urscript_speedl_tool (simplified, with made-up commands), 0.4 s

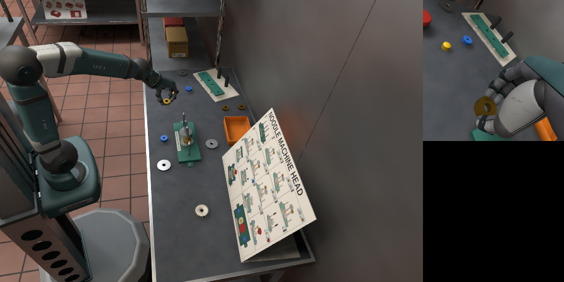R -137 760 922, 0 100 1, 73 -1 69, 27, tips 15 25 124, 24 67 125, 7 67 125. Base. Camera 883, 5 73 68, 100 -7 0

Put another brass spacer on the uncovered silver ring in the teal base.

speedl(in_tool([-0.223, -0.009, -0.064, 0.01, -0.02, 0.50]), a=5)
rq_move(224)
set_thumb([0.000, 0.000, 0.000])
set_index([0.000, 0.000, 0.000])
set_middle([0.000, 0.000, 0.000])
set_base([0.000, 0.000, 0.000])
